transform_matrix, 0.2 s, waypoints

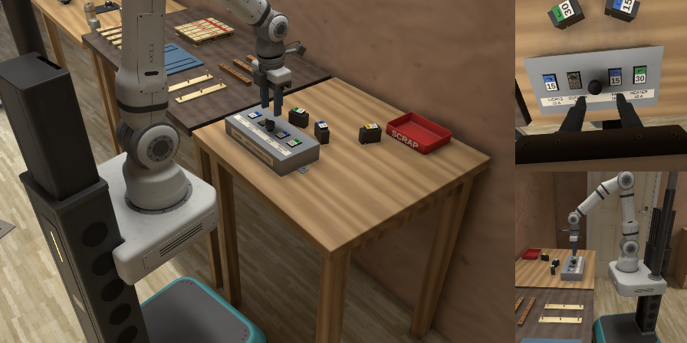R 413 -50 132, -1 0 -100, -18 -98 0, 45. Base. Camera -425 -845 790, 56 57 -60, 70 -71 -3
matrix: 0.983 -0.182 -0.012 0.413 -0.182 -0.983 -0.002 -0.050 -0.012 0.004 -1.000 0.132; gripper: 0.045
base: 0.000 0.000 0.000

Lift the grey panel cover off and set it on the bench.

matrix: 0.983 -0.184 -0.009 0.415 -0.184 -0.983 0.005 -0.045 -0.009 -0.003 -1.000 0.119; gripper: 0.041
